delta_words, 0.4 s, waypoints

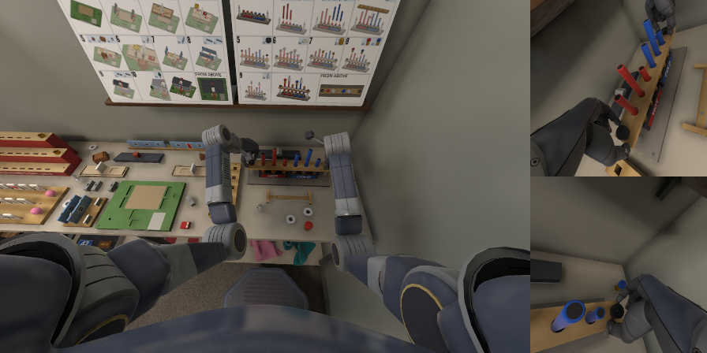R 269 589 462, -1 100 -1, 62 1 79, 22, tips 15 21 124, 15 72 125, 6 44 74, -10 40 66, -21 39 59. L -60 587 471, 0 100 -1, -64 0 -77, 22, tips 15 -22 124, 15 -73 125, 6 -43 74, -10 -40 66, -22 -39 60. Base. Camera 700, 0 83 56, 100 0 0

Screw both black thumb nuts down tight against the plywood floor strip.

R right 1 tipaway 1 ccw 47 open 1t501500500i501500500m500500500r500500499l500500500 L right 1 ccw 40 close 1t500500500i500500500m500499500r500500500l500500499 B500500500
